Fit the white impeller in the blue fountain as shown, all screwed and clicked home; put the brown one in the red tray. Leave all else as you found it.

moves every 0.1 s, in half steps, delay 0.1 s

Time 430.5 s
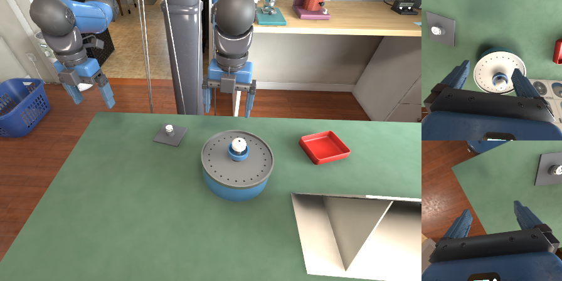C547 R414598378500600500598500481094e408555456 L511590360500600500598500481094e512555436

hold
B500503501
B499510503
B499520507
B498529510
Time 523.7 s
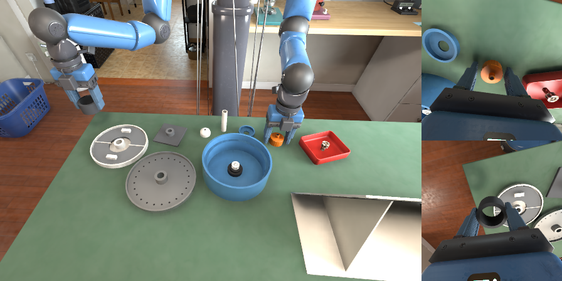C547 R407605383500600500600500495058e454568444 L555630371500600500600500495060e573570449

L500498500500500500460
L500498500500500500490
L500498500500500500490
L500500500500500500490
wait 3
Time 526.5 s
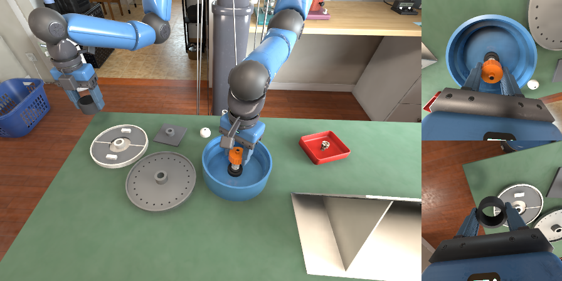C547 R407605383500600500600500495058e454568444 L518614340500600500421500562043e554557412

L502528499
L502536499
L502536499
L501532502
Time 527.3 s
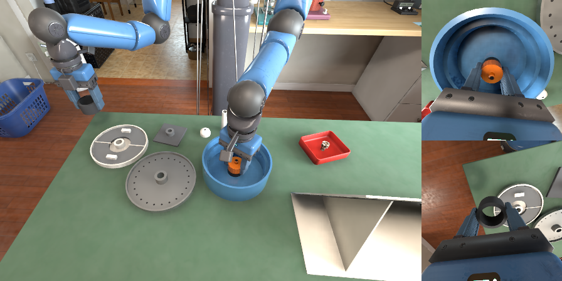C547 R407605383500600500600500495058e454568444 L519624340500600500421500562043e554556412

hold
L500500500500518500500
L500500500500540500500
L500500500500570500500
L500500500500596500500
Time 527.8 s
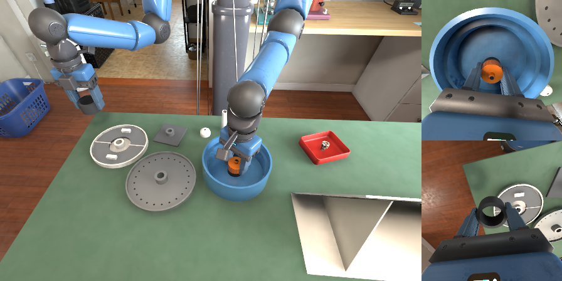C547 R407605383500600500600500495058e454568444 L519624340500600500431500572043e554556412

L500500500500606500500
L501500502500610500500
L501500502500610500500
L501500502500608500500
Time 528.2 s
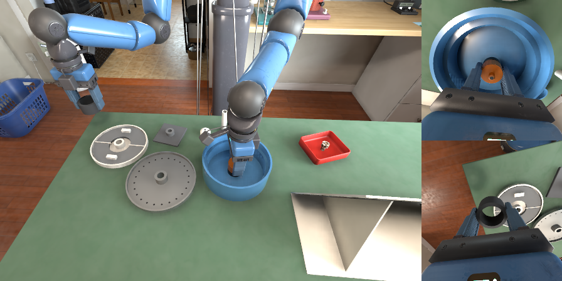C547 R407605383500600500600500495058e454568444 L519624340500600500512500599043e554556412

L501500502500610500500
L501500502500610500500
L501500502500610500500
L501500502498610501500
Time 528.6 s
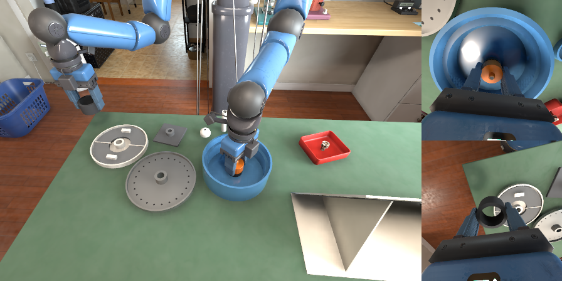C547 R407605383500600500600500495058e454568444 L519624340500600500575500566043e553556411

L501500502498610501500
L501500502500610500500
L501500502498610501500
L501500502498610501500
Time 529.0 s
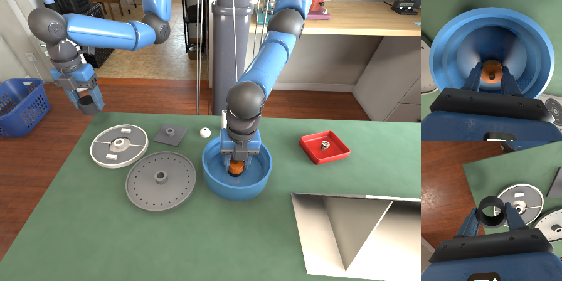C547 R407605383500600500600500495058e454568444 L519625340500600500598500479043e553556412

L501500502500610500500
L501500502500610500500
L501500502500610500500
L503500501500610500500
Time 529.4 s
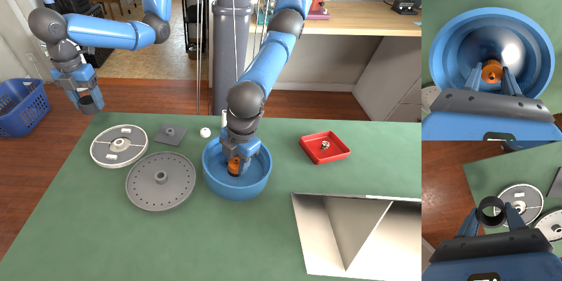C547 R407605383500600500600500495058e454568444 L518625340500600500559500419043e553556412

L503500501500610500500
L503500501500610500500
L503500501500608500500
L503500501500608500500
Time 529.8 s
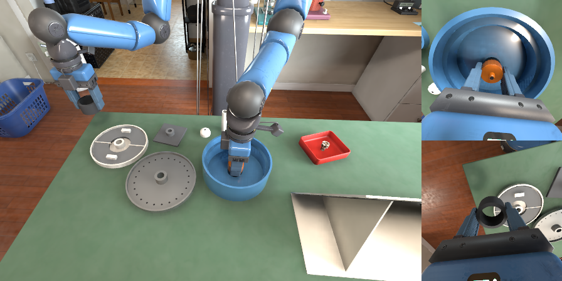C547 R407605383500600500600500495058e454568444 L518625340500600500479500402043e553556412

L503500501500610500500
L503500501500610500500
L503500501500610500500
L503500501500606500500
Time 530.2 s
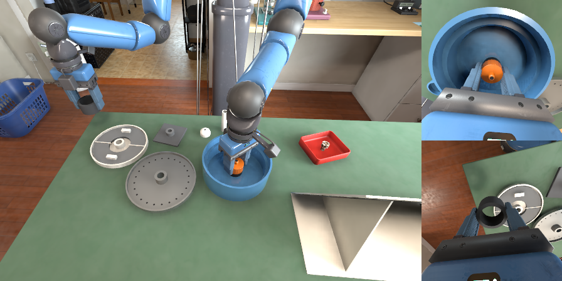C547 R407605383500600500600500495058e454568444 L519625340500600500414500450043e553556412

L502500499500594500500
L502500499500576500510
L502500499500544500500
hold
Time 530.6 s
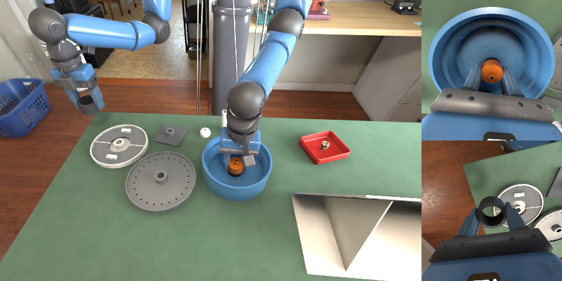C547 R407605383500600500600500495058e454568444 L519625340500600500402500518043e553556412

L500500500500502500500
hold
hold
hold
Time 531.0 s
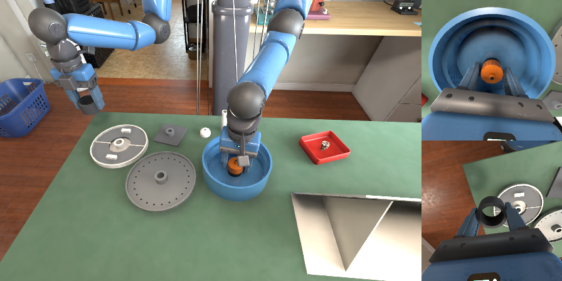C547 R407605383500600500600500495058e454568444 L519625340500600500403500524053e553556412

hold
L500500500500456500500
L500500500500412500500
L500498500500396500500
L501498502500394500500
